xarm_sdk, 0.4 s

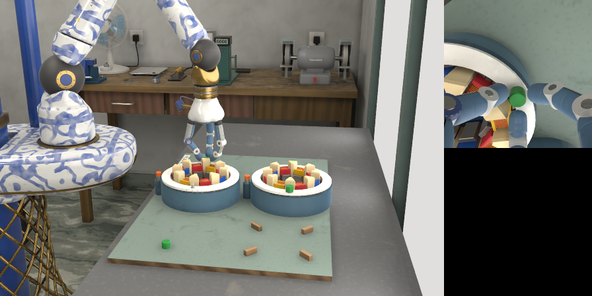R 424 -73 92, 0 0 -100, 95 31 0, 21, tips 0 -19 147, 16 9 146, -16 9 147. Base. Camera 421 -1359 528, 3 95 -31, 100 -4 -1
arm.set_servo_cartesian([424.1, -73.2, 92.5, -180.0, 0.1, 108.1])
arm.set_gripper_position(128)
arm.move_thumb(0.0, -18.8, 146.9)
arm.move_index(16.0, 9.5, 146.3)
arm.move_middle(-16.2, 9.3, 146.5)
base.move(0.0, 0.0, 0.0)

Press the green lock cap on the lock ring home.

arm.set_servo_cartesian([423.7, -73.4, 102.1, -179.9, 0.0, 108.1])
arm.set_gripper_position(132)
arm.move_thumb(0.0, -18.6, 146.9)
arm.move_index(16.2, 9.5, 146.3)
arm.move_middle(-15.9, 9.0, 146.5)
base.move(0.1, 0.0, 0.0)
